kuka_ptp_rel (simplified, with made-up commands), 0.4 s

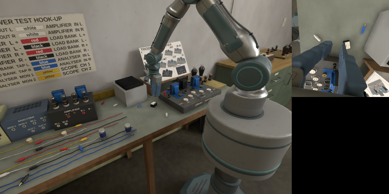R joints -3 35 114 -4 27 116, 537 22 122, 6 -3 -100, 94 -32 7, 24. Torso joints 253. Base. Camera -43 697 589, 61 -62 -49, -74 -67 -7

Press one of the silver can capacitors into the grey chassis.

PTP_REL {A1 -10.14, A2 3.06, A3 -6.70, A4 0.16, A5 4.71, A6 11.92}
GRIP(49.7)
